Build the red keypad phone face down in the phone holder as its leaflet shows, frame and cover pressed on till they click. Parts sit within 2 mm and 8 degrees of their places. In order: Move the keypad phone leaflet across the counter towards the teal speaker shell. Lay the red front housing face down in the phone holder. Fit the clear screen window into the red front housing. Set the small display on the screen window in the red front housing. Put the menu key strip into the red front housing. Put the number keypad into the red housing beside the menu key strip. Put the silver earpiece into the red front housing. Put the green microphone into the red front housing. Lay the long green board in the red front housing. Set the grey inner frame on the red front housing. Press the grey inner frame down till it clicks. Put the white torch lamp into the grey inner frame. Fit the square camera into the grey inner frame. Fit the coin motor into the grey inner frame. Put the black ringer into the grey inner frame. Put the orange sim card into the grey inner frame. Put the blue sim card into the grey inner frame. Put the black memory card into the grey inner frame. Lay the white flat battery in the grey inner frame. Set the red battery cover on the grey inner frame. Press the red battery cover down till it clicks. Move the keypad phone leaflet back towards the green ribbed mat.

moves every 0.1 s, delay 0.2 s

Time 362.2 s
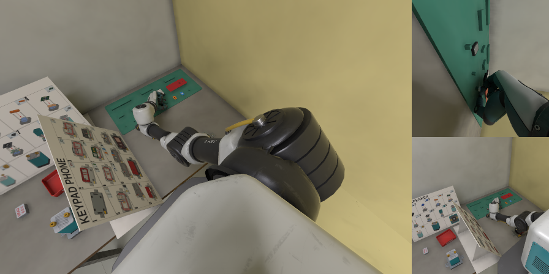C560 R443670401559564549441494580000t517535606i519555608m506544567r490542560l478541555e482613306 E450560

Rt500496501i499504500m500500499
Rt500495500i499505500
hold
hold
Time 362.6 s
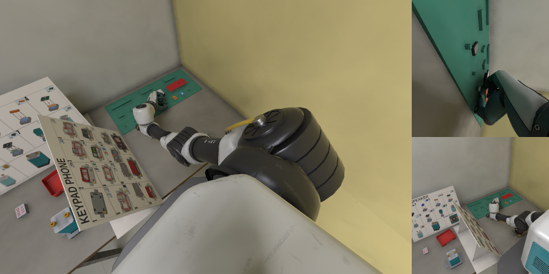C560 R443670401559564549441494580002t517534606i518557608m506544567r490542560l478541555e482613306 E450560

R500498498t501498501i500502501
Rt501498501
hold
Rt501498501i500500499
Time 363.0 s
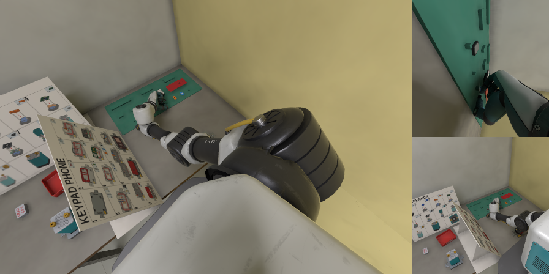C560 R443670401559564549441494580006t517531606i518560608m506544567r490542560l478541555e483613305 E450560

hold
Ri500499500
hold
hold
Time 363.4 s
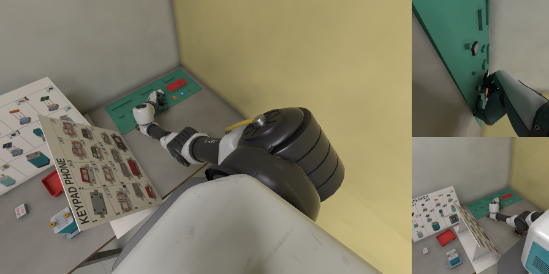C560 R443670401559564549441494580007t517530606i518560609m506544567r490542560l478541555e482613305 E450560

Rt502498501
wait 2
R500496498
R500494498500500501500
R500494498496500505500t501499500
R501494499492500510500t500502500i500502500m500500502r500499502l500500501
R502494500490500513500t499503499m500500505r500498503l501499503
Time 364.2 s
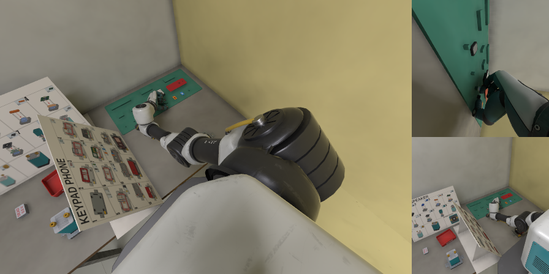C560 R443669400558565548441494580008t519529607i518560609m506544567r490542560l478541555e484614304 E450560

R502495500489500514500i500502499m500500506r500499504l501498503
R501496500489500514500i500500499r500499503l501499503
R501497500488501514500l500500502
R502497500488501514500m500500501r500500502
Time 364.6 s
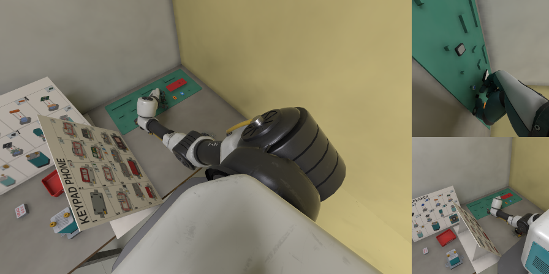C560 R443669400542583535442495581006t518532606i518562608m506544573r490540564l479539558e488616304 E450560

R501496500489500514500m500500501l500500501
R502497499489500514500
R502497499488500514500m500500501
R502498500488500514500
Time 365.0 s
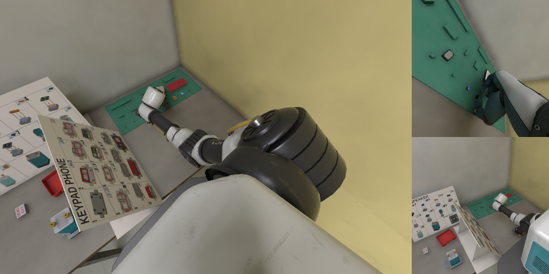C560 R443669400527594523443496582006t518532606i518562608m506544574r490540566l479539559e493617307 E450560

R502498500488500515500
R502498500489500515500
R502497500489500514500
R502498500488500514500
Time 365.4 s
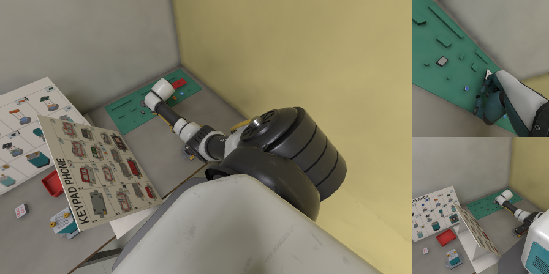C560 R443669400506600506444498583006t518532606i518562608m506544574r490540566l479539560e499617311 E450560

R502498500489500513500
R501498499493500509500
hold
hold
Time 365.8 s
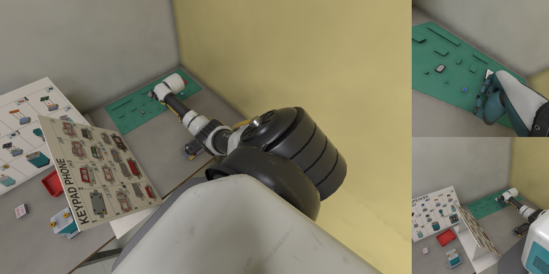C560 R443669400488599491444500583006t518532606i518562608m506544574r490540566l479539560e505616316 E450560

hold
hold
hold
hold
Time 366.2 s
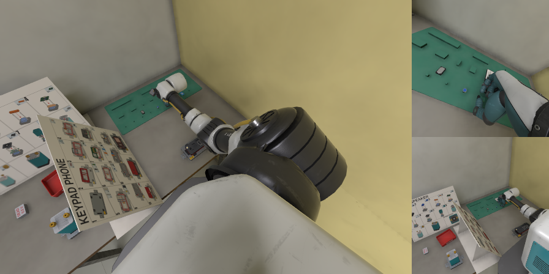C560 R442669399486598490444500583006t518532606i518562608m506544574r490540566l479539560e505616316 E450560

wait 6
R500500499498498502500
R500502498497496504500
R500501499
R500501499
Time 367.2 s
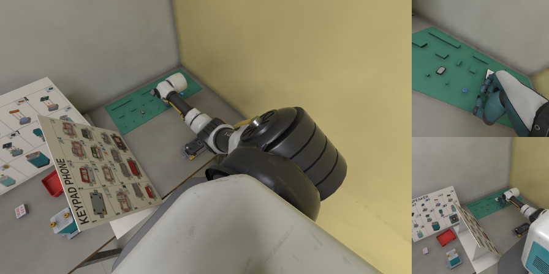C560 R443669399484598488442501582006t518532606i518562608m506544574r490540566l479539560e505615317 E450560

hold
hold
hold
Rt499504500i500495500
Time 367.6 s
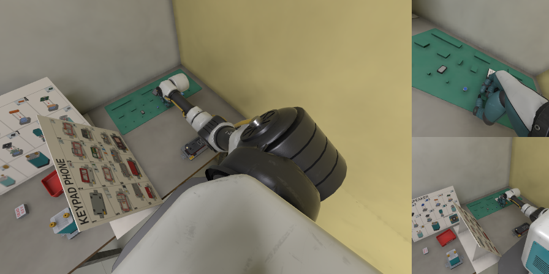C560 R442670399483598487441501581006t518532606i518562608m506544574r490540566l479539560e505615317 E450560

hold
Ri501495500
Rt501502500i501495500
Ri501495500
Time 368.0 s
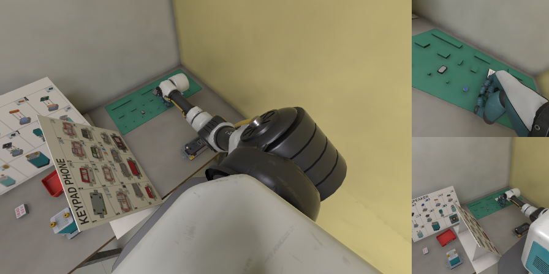C560 R442670399483598487441501581000t517535606i519557608m506544574r490540566l479539560e505615317 E450560

Rt500497501i500495500
Rt500500499i500499498m500500499l500500499
Rt500502498i500499498m500500497r500500497l500500497
Rt500505498i500498499
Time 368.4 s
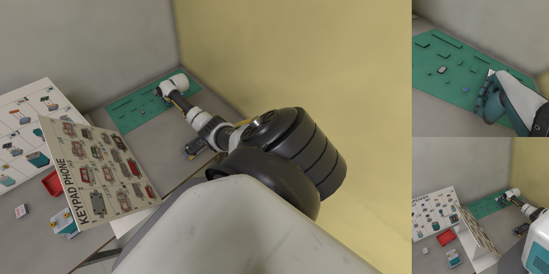C560 R442670399483598487441501581000t517534607i519553608m506544574r490540566l479539559e505615317 E450560

Rm500500497r500500497l501500497
Rm500500497r500500497l501501498
Ri501497498m500500497l500501498
Rm500500497r500501498
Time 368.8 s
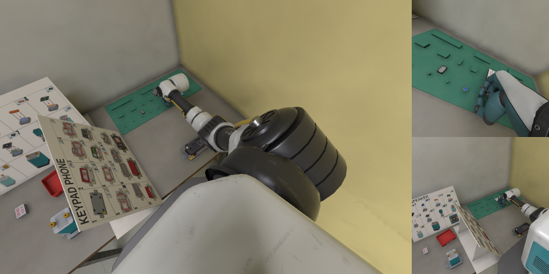C560 R442670399483598487441501581000t517535606i519554609m507544570r491540561l479540555e505615317 E450560

R500498498
R499496497
R498495497502500497500m500500499r499501499l500501499
R497495497507500492500
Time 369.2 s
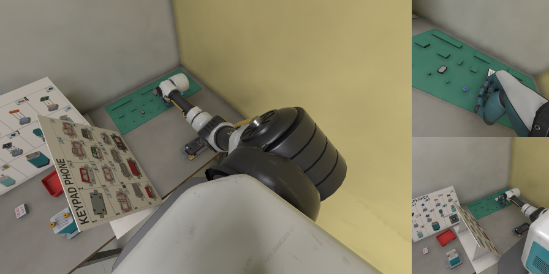C560 R442670399483598487441501581000t517535606i519554608m507544567r491541560l479540554e505615317 E450560

R496496496511500488500
R496497496513501485500
R497497496513501484500
R497498497514501484500
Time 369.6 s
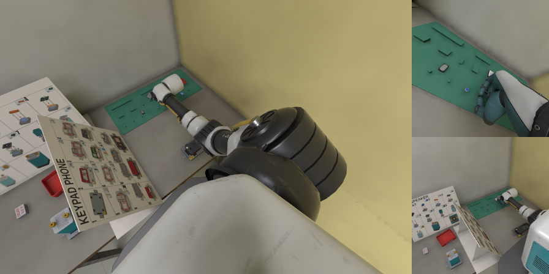C560 R442669399498600499441499581000t517535606i519554608m507544567r490542559l478541554e500617313 E450560

R497498497514501484500
R497499497513500484500
R497499497513500485500
R497500496514501484500
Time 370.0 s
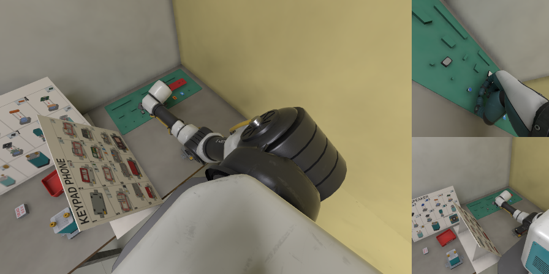C560 R441669399521596517442498581000t517535606i519554608m507544567r490542559l478541554e493617307 E450560

R497499496514501484500
R497499497514501484500
R497499497514500485500
R497500497513500485500
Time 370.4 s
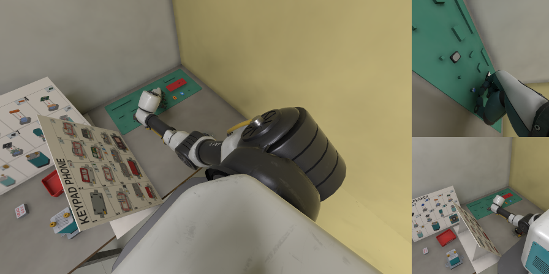C560 R441669399542584534442496582000t517535606i519554608m507544567r490542559l478541554e487616304 E450560

R498500497511500487500
R499500498
R500501498503500497500
hold
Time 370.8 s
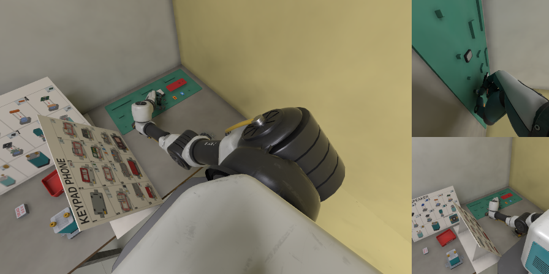C560 R441670398555570545441494581000t517535606i519554608m507544567r490542559l478541554e483614303 E450560

hold
R500498499
hold
hold
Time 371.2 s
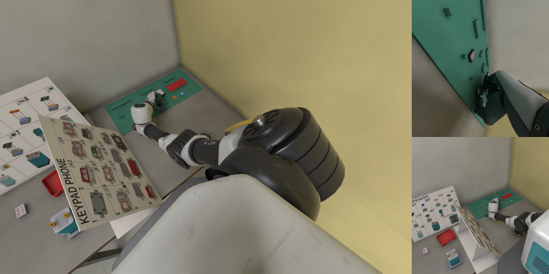C560 R440670398556569546441494581000t517535606i519554608m507544567r490542559l478541554e482613304 E450560

hold
hold
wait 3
R500499499t501503499
Rt500501500i500499500
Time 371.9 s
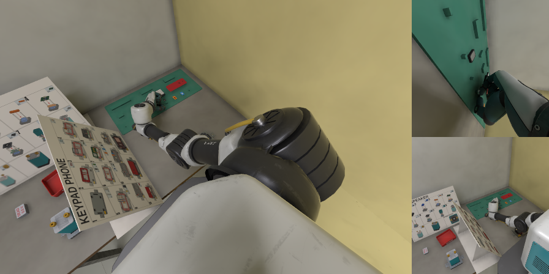C560 R440670399556569546441494581000t517535606i519554608m507544567r490542559l478541554e482613304 E450560

Rt500499500i500501500
Rt500497500i500504500
Rt500495500i500506500
Rt500498500
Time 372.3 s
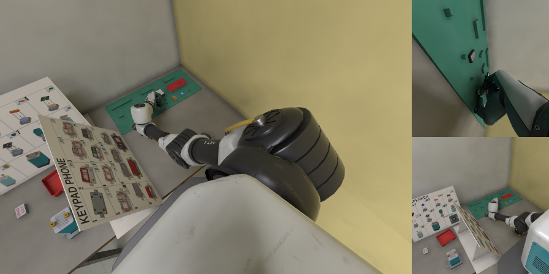C560 R440670399556569546441494581000t517535606i519554608m507544567r490542559l478541554e482613304 E450560

hold
Ri499503500m500500501r500500501l500500501
Rm500500504r500500502l500500502
Rm500500506
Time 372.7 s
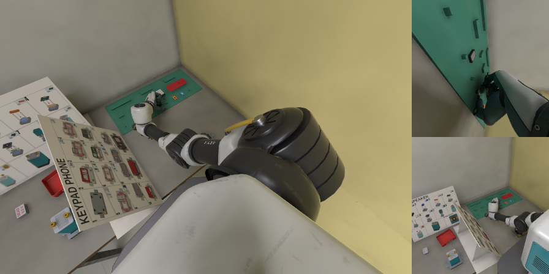C560 R440670399556569546441494581005t517532606i519560608m507544567r490542559l478541554e482613304 E450560

Rr500500502l501498503
Rm500500503r500500502l501498503
Rm500500502r500500502l501499503
Rr500500502
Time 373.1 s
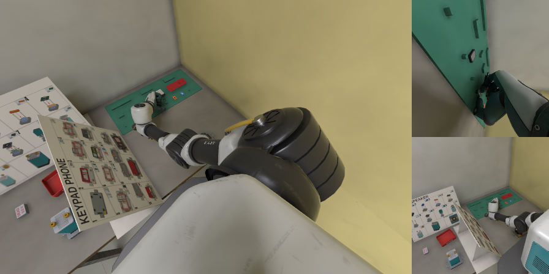C560 R440670399556569546441494581006t517532606i518562608m507544573r490541563l479539558e482613304 E450560

Rr500500502
Rl500500501
Rr500499501
R500497499r500499501
R500495499499500502500
R501494499497500504500
R502495499493500509500
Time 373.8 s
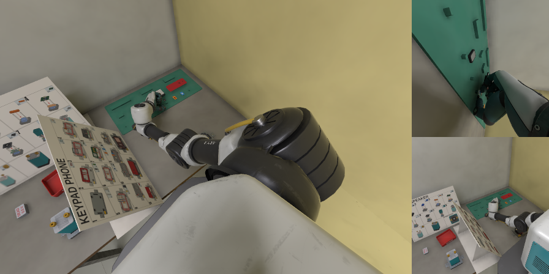C560 R440669399555570546441494581006t517532606i518562608m507544574r490540566l478539560e482613304 E450560

R502495499489500513500
R502496500488500515500
R502496500488500515500
R503497500488500515500
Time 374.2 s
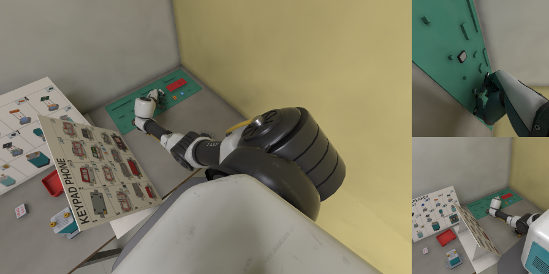C560 R440669398542583535442495582006t517532606i518562608m507544574r490540566l478539560e486616303 E450560

R502497500487500515500
R502497500487500515500
R502498500487500515500
R502498500488500515500
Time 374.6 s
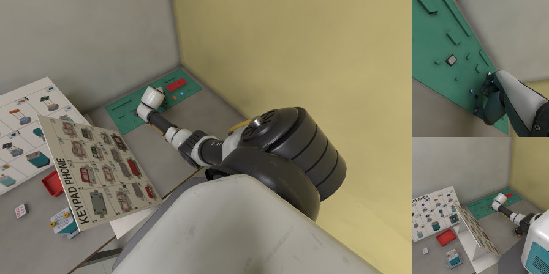C560 R440669398520596517443497582006t517532606i518562608m507544574r490540566l478539560e492617306 E450560

R503498500488500515500
R503499500487500516500
R502499500487500516500
R502498500487500516500
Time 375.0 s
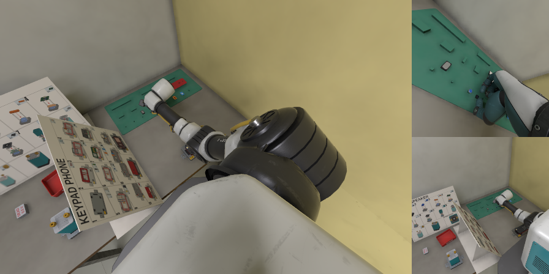C560 R441669398501600502444499583006t517532606i518562608m507544574r490540566l478539560e499617311 E450560

R502498500488500514500
R502498500493500509500
hold
hold
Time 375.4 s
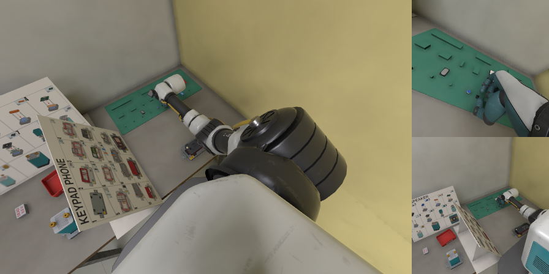C560 R440669398483598487444501583006t517532606i518562608m507544574r490540566l478539560e504616316 E450560

hold
hold
hold
hold
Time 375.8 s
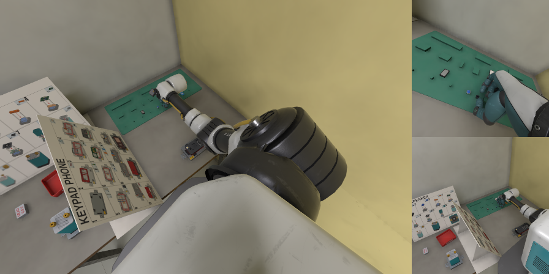C560 R440669398482598487444501583006t517532606i518562608m507544574r490540566l478539560e505616316 E450560

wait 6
R499502497500499500500
R498505496500498500500
R498504497
hold
hold
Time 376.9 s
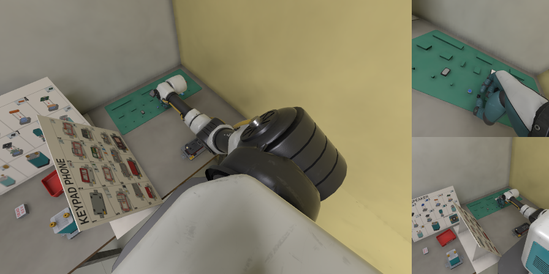C560 R440671397482597487442501582006t517532606i518562608m507544574r490540566l478539560e504615316 E450560

Rt500505500i500494499
hold
Ri500495500
Ri500495500
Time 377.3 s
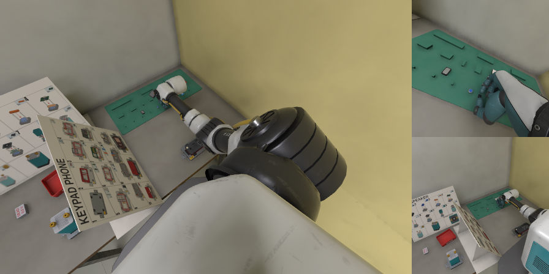C560 R440671397482597487442501582000t517536606i518557608m507544574r490540566l478539560e504615316 E450560

Ri500495500
Rt500498499i500499499
Rt501501498i501498498m500500497r500500498l501500498
Rr500500497
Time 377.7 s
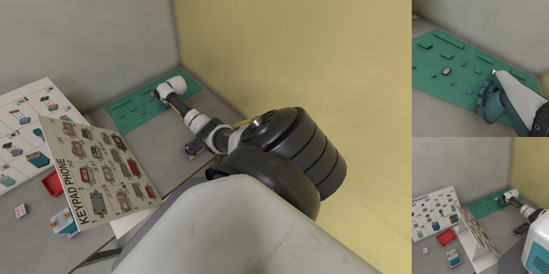C560 R440671397482597487442501582000t517535607i519555609m507544574r490540566l478539560e504615316 E450560

Rt501503499i501497499m500500497r500500497l501500497
Rt500503499m500500497r500500497
Rm500500497r500500497l500500498
R500497498i500496498m500500497l500500498
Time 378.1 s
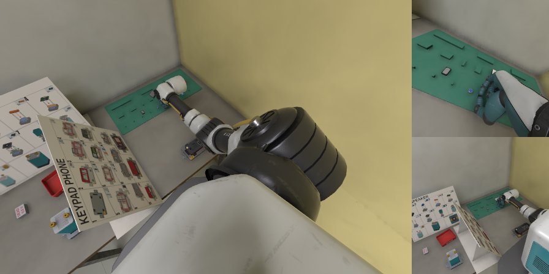C560 R440671397482597487442501582000t518535606i519555608m507544569r490540562l479539556e504615316 E450560

R500490498r500501498l500501498
R501483498m500500498
R503480496
R505482491
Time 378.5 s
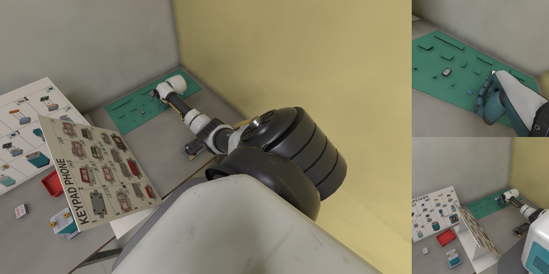C560 R440668397482598487442500582000t517535606i519554608m507544567r490541560l479540554e505616316 E450560

R511488481
R518493470
R524498461
R526498456
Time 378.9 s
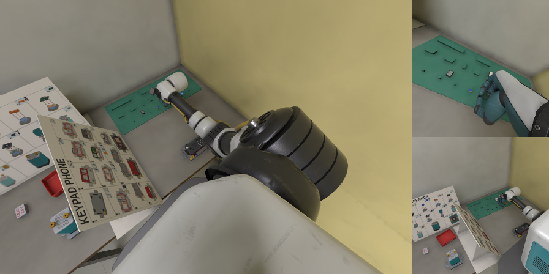C560 R445663388482598487442500582000t517535606i519554608m507544566r490541560l479540554e513620311 E450560

R526499455
R527499454499501499500
R527499454
R527499454
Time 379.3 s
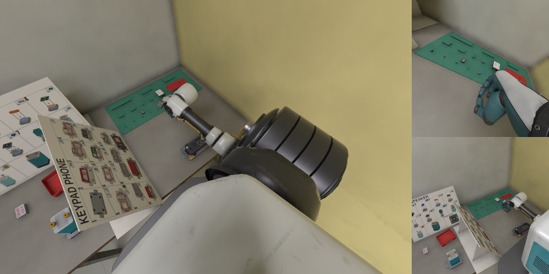C560 R455663372482598487443500582000t517535606i519554608m507544566r490541560l479540554e529626298 E450560

R526499455
R527500455
R527500454
R526500455
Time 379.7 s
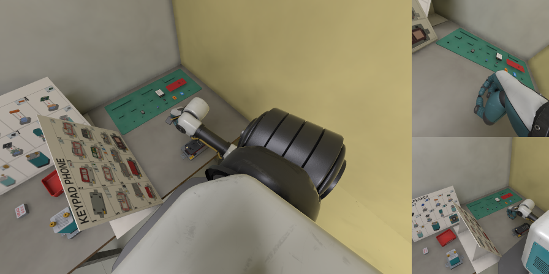C560 R466663354483598487443501582000t517535606i519554608m507544566r490541560l479540554e545627284 E450560

R524499457
R522499461
R517500470
R511501479
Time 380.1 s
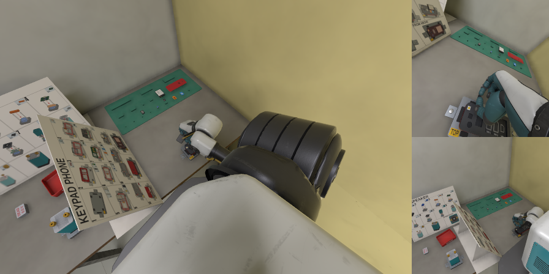C560 R476663336483598487443501582000t517535606i519554608m507544566r490541560l479540554e558623269 E450560

R505502489
R501502496
hold
hold
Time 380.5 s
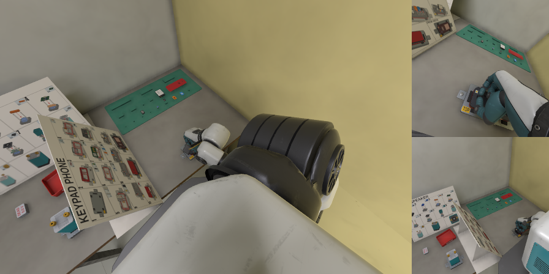C560 R480664330483598487443501582000t517535606i519554608m507544566r490541560l479540554e561621263 E450560

R498499500
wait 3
R498500500
R497500501
R497500501
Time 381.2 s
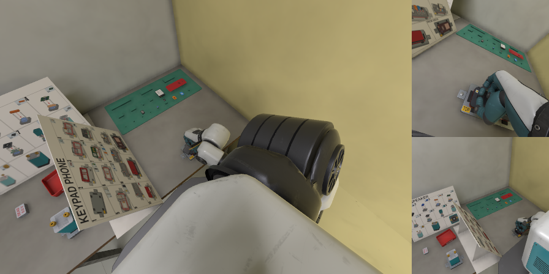C560 R480664330483598487443501582000t517535606i519554608m507544566r490541560l479540554e561621263 E450560

hold
R498499499500501500500
hold
hold
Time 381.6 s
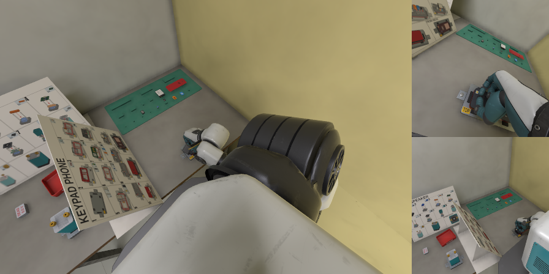C560 R479665330483598487444501583000t517535606i519554608m507544566r490541560l479540554e560622262 E450560

hold
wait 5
R499502501
R500504502
R499504501
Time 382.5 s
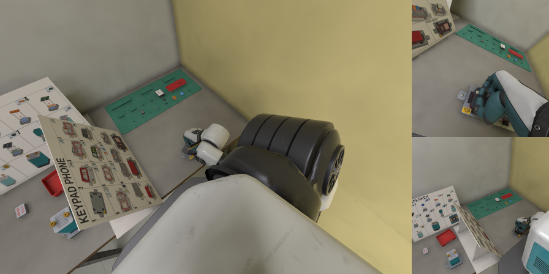C560 R479665331482598487444501583000t517535606i519554608m507544566r490541560l479540554e560622262 E450560

R499503500
hold
hold
hold
